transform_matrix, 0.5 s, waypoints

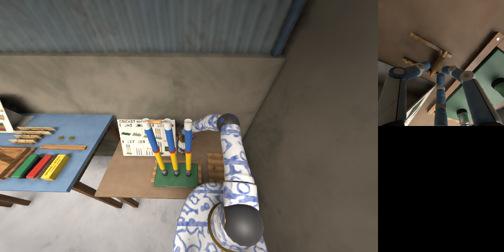R 527 199 49, 0 -1 -100, -100 0 0, 20, tips 0 -34 147, 9 5 147, -9 5 147. Base. Camera 19 153 917, 66 2 -75, 2 -100 0
matrix: 0.000 -1.000 -0.001 0.527 -1.000 0.000 -0.008 0.199 0.008 0.001 -1.000 0.049; gripper: 0.020; thumb: 0.000 -0.034 0.147; index: 0.009 0.005 0.147; middle: -0.009 0.005 0.147
base: 0.000 0.000 0.000

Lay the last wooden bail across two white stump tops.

matrix: 0.005 -1.000 0.000 0.523 -1.000 -0.005 -0.008 0.199 0.008 0.000 -1.000 0.022; index: 0.008 0.005 0.147; middle: -0.008 0.005 0.147
